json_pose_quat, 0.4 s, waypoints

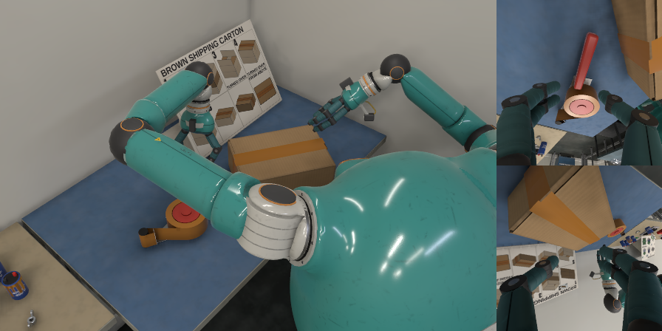R 456 -43 1027, 19 74 -65, -84 47 29, 60, tips 0 -40 146, 12 38 147, -12 38 146. L 475 289 947, -21 14 -97, -54 -84 0, 57, tips 0 38 145, 12 -36 147, -12 -37 147. Base. Camera -433 412 1786, 70 -20 -69, -28 -96 0
{"right": {"position": [0.456, -0.043, 1.027], "rotation": [0.275, -0.407, 0.811, 0.318], "gripper": 0.060, "thumb": [0.000, -0.040, 0.146], "index": [0.012, 0.038, 0.147], "middle": [-0.012, 0.038, 0.146]}, "left": {"position": [0.475, 0.289, 0.947], "rotation": [0.038, -0.951, 0.281, 0.123], "gripper": 0.057, "thumb": [0.000, 0.038, 0.145], "index": [0.012, -0.036, 0.147], "middle": [-0.012, -0.037, 0.147]}, "base": [0.000, 0.000, 0.000]}

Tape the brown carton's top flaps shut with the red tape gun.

{"right": {"position": [0.460, -0.050, 1.029], "rotation": [0.274, -0.411, 0.809, 0.319], "gripper": 0.061}, "left": {"position": [0.474, 0.311, 1.010], "rotation": [0.037, -0.950, 0.282, 0.126], "gripper": 0.059, "index": [0.012, -0.038, 0.147], "middle": [-0.012, -0.038, 0.146]}}
